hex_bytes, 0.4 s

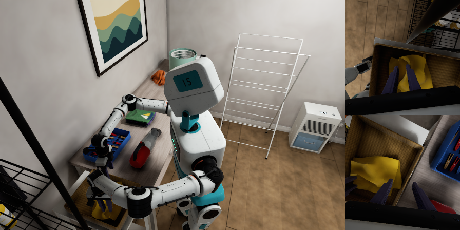R -369 998 721, 0 100 0, 6 0 100, 64. L -344 1045 530, 0 100 -3, -100 0 2, 24. Base. Camera 1111, 0 62 78, 100 0 0

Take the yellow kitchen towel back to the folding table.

80080080080080080080A82C82682D7FB7FF8FEB56800800800
